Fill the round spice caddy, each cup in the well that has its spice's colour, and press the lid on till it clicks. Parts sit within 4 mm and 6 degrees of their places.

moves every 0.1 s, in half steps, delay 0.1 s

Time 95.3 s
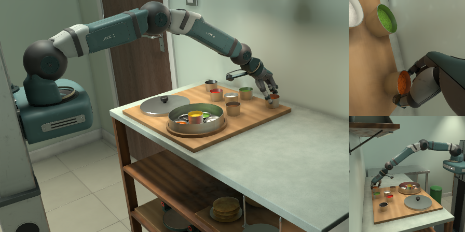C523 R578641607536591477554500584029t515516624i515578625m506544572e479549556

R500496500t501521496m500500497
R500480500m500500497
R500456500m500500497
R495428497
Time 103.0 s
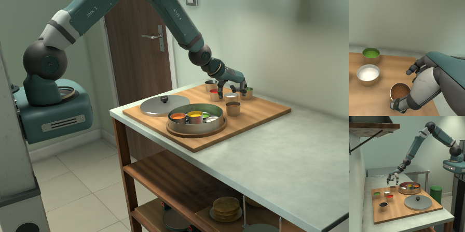C523 R539633598499592538600500502045t515505624i515588626m506543574e466515550

R501546498i500490500
R501528498t500510500i500489500
R498510499t500501500i500498500
Rt501507499i501492499m500500498
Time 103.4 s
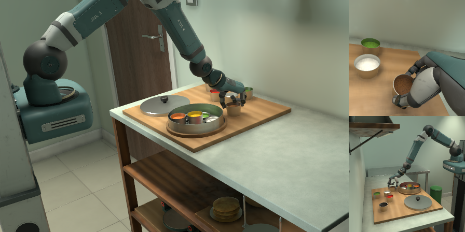C523 R540641598499592538600500502031t515515625i515579626m506543574e469520551

Rt501515497i502485497m500500497
Rt501517497i502483497m500500497
Rt501521496i502479496m500500497
R500496500m500500497
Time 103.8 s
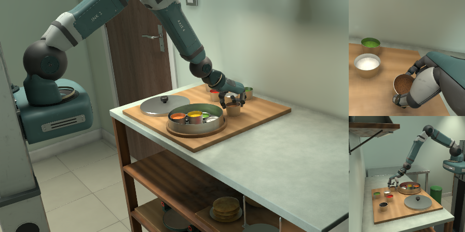C523 R539641598499592538600500502029t515516624i516577625m506543571e469520551

R500478500m500500497
R500456500m500500497
R494426494
R483410486m500500497
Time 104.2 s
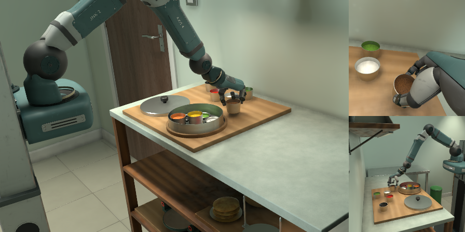C523 R539635598499592538600500502029t515516624i515577625m506543567e465513549

R454428468499502502500
R428458450
R413482440500502500500m500501498
R408496437500504500500
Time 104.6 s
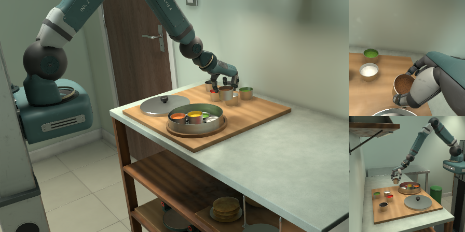C523 R528622590500592538600500501029t515516624i515577625m506543565e455500542

R408502437
R408504437499504502500
R409508438499504502500
R415516439499504502500
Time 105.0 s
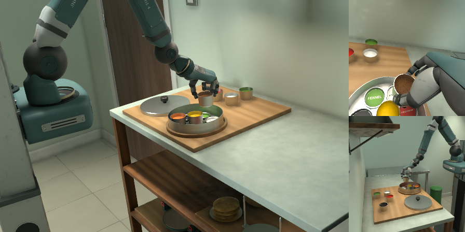C523 R509622576501592538600500498029t515516624i515577625m506544563e447493537

R438526457
R463530476500502500500
R483522489
hold
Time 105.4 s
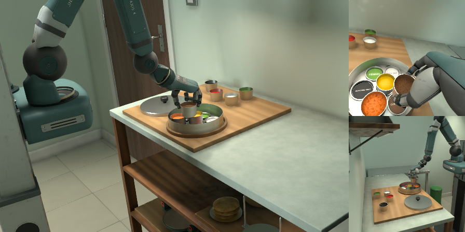C523 R497627568502592538600499496029t515516624i515577625m506544563e449494537

R498500499499500502500
hold
hold
R502518501
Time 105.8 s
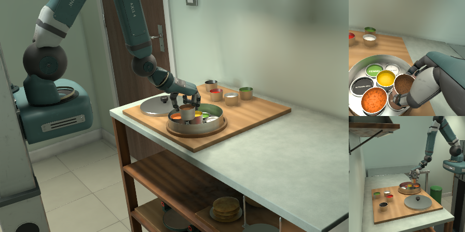C523 R497627568501592538600500496029t515516624i515577625m506544563e449494537

R501536503
R501548503
R500548500
R498540499
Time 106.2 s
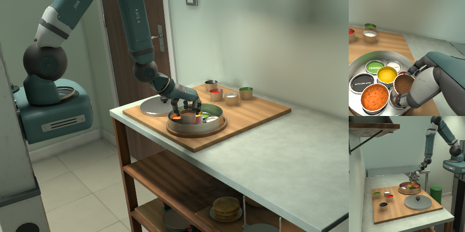C523 R497635568501592538600500496029t515516624i515577625m506544563e457501541

R500530500t501516498i501485498
R500516500t500505500i500495500
Rt500499500i500501500
Rt500497500i500503500
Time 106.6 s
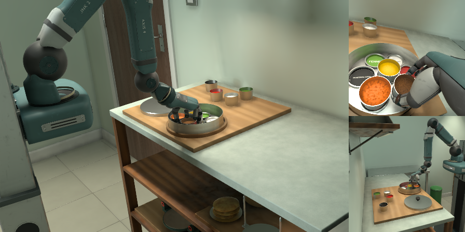C523 R497640568501592538600500496031t515515624i515578626m506544563e460505542

R500502500t500496500i500504500
hold
Rm500499503
Rm500500506
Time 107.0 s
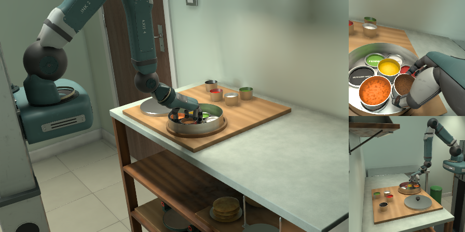C523 R497640568501592538600500496036t515512624i515582626m506544563e460505542

Rm500499507
Rm500500506
Rm500500505
hold
